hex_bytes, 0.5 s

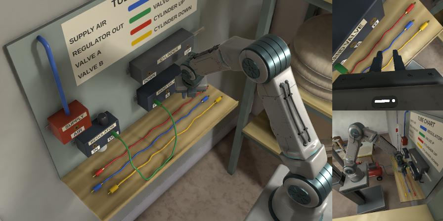R 77 1044 1000, -3 94 33, 100 0 8, 25. Base. Camera 1179, -1 75 66, 100 1 0

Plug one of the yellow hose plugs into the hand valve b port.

903AB9A2667B7FAC73C6E800800800
